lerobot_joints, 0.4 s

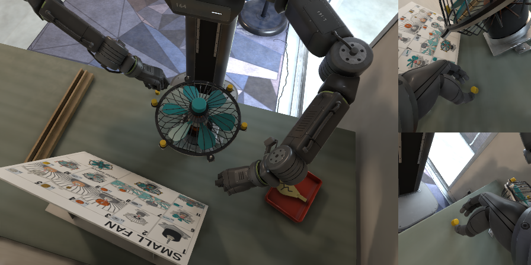R joints 95 53 -114 125 111 -45 -53, 341 -96 42, 0 0 -100, -34 94 0, 29, tips 13 19 104, 20 60 106, 5 60 105, -8 34 55, -18 33 50. L joints 85 44 -99 69 123 -55 -61, 601 216 43, 0 0 -100, -31 95 0, 29, tips 13 -18 104, 20 -60 105, 5 -61 105, -8 -34 55, -18 -33 50. Torso joints 647. Base. Camera 793 144 732, -42 -7 -90, -25 97 4
{"right_j1.pos": 94.8, "right_j2.pos": 52.9, "right_j3.pos": -113.6, "right_j4.pos": 125.3, "right_j5.pos": 111.2, "right_j6.pos": -45.2, "right_j7.pos": -53.3, "right_grip.pos": 36, "right_thumb_x.pos": 13.0, "right_thumb_y.pos": 18.6, "right_thumb_z.pos": 104.5, "right_index_x.pos": 20.3, "right_index_y.pos": 59.7, "right_index_z.pos": 105.7, "right_middle_x.pos": 5.2, "right_middle_y.pos": 60.3, "right_middle_z.pos": 105.5, "right_ring_x.pos": -8.3, "right_ring_y.pos": 33.8, "right_ring_z.pos": 55.4, "right_little_x.pos": -18.2, "right_little_y.pos": 33.0, "right_little_z.pos": 50.2, "left_j1.pos": 85.4, "left_j2.pos": 44.2, "left_j3.pos": -98.8, "left_j4.pos": 68.7, "left_j5.pos": 123.5, "left_j6.pos": -55.0, "left_j7.pos": -60.7, "left_grip.pos": 37, "left_thumb_x.pos": 12.6, "left_thumb_y.pos": -18.4, "left_thumb_z.pos": 104.3, "left_index_x.pos": 19.9, "left_index_y.pos": -60.4, "left_index_z.pos": 105.0, "left_middle_x.pos": 4.9, "left_middle_y.pos": -60.5, "left_middle_z.pos": 105.0, "left_ring_x.pos": -8.2, "left_ring_y.pos": -34.0, "left_ring_z.pos": 55.3, "left_little_x.pos": -17.6, "left_little_y.pos": -33.2, "left_little_z.pos": 49.6, "t1.pos": 646.9, "forward.pos": 0.0, "left.pos": 0.0, "turn_left.pos": 0.0}

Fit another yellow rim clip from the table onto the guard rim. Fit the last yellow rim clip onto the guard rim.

{"right_j1.pos": 91.2, "right_j2.pos": 51.6, "right_j3.pos": -114.9, "right_j4.pos": 123.3, "right_j5.pos": 108.3, "right_j6.pos": -42.7, "right_j7.pos": -54.4, "right_grip.pos": 36, "right_thumb_x.pos": 12.9, "right_thumb_y.pos": 18.3, "right_thumb_z.pos": 104.4, "right_index_x.pos": 20.3, "right_index_y.pos": 60.2, "right_index_z.pos": 105.5, "right_middle_x.pos": 5.2, "right_middle_y.pos": 59.8, "right_middle_z.pos": 105.4, "right_ring_x.pos": -8.3, "right_ring_y.pos": 34.2, "right_ring_z.pos": 55.2, "right_little_x.pos": -17.9, "right_little_y.pos": 33.0, "right_little_z.pos": 49.7, "left_j1.pos": 81.8, "left_j2.pos": 43.2, "left_j3.pos": -98.0, "left_j4.pos": 66.5, "left_j5.pos": 123.3, "left_j6.pos": -53.3, "left_j7.pos": -63.2, "left_grip.pos": 36, "left_thumb_x.pos": 12.6, "left_thumb_y.pos": -18.3, "left_thumb_z.pos": 104.2, "left_index_x.pos": 20.0, "left_index_y.pos": -60.3, "left_index_z.pos": 105.0, "left_middle_x.pos": 4.9, "left_middle_y.pos": -60.8, "left_middle_z.pos": 105.0, "left_ring_x.pos": -8.3, "left_ring_y.pos": -34.0, "left_ring_z.pos": 54.5, "left_little_x.pos": -17.9, "left_little_y.pos": -33.2, "left_little_z.pos": 49.0, "t1.pos": 647.0, "forward.pos": -0.1, "left.pos": -0.1, "turn_left.pos": 0.0}
